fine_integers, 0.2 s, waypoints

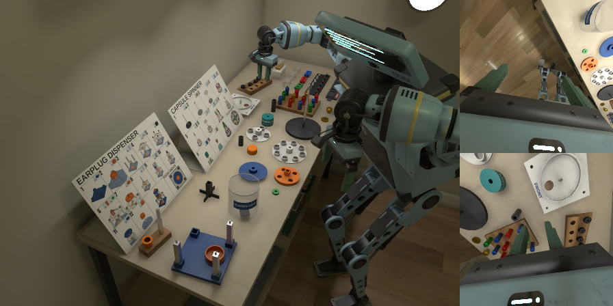R 308 -603 166, -1 0 -100, 63 -77 0, 34. L 398 291 356, 0 -1 -100, 0 -100 1, 110. Base. Camera 858 973 1048, -18 -75 -63, -97 23 1
30769,-60288,16556,-29561,-10575,125,3410,39768,29099,35577,31341,17,13,11000,0,0,0

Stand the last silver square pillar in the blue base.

28538,-65190,16633,-29700,-10188,102,3410,39780,29105,35582,31345,17,11,11000,4,7,1
